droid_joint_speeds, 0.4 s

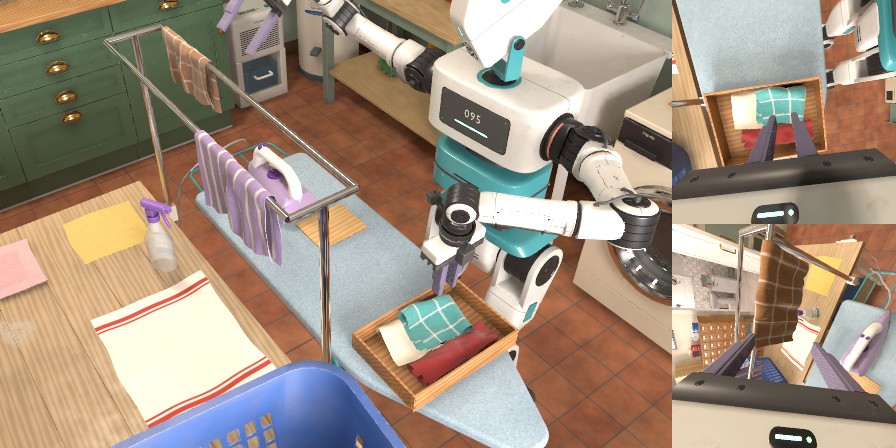R joints -21 96 74 93 -83 92 98, 451 -494 1347, 77 9 -63, -63 -3 -77, 105. L joints 107 49 -100 103 -70 87 139, 432 201 1031, -9 -13 -99, -99 9 8, 27. Torso joints 398. Base. Camera 1276 843 2102, -49 -58 -66, -76 65 -1

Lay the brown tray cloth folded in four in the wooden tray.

[-0.27, 0.24, 0.21, -0.35, -0.27, 0.17, 0.08, 0.15, 0.06, 0.01, 0.07, -0.03, 0.11, 0.06, -0.01, 0.77, 0.002, 0.000, 0.000, 0.000]
